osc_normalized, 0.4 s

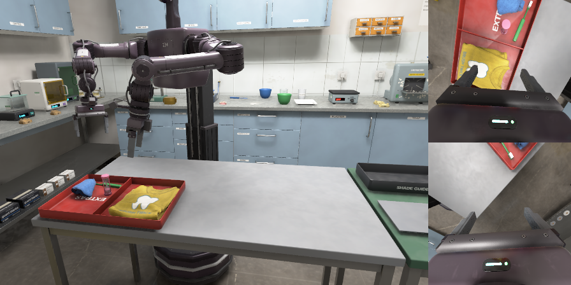R 479 -104 186, 8 4 -100, 98 -20 7, 110. L 493 257 192, 14 -16 -98, -74 -67 0, 97. Base. Camera 975 1063 509, -71 -63 -32, -66 75 -2

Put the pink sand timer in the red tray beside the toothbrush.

[0.000, 0.000, 0.000, 0.000, 0.000, 0.000, -0.99, -0.149, 0.204, 0.160, 0.217, 0.177, 0.062, -0.93, 0.000, 0.000, 0.000]
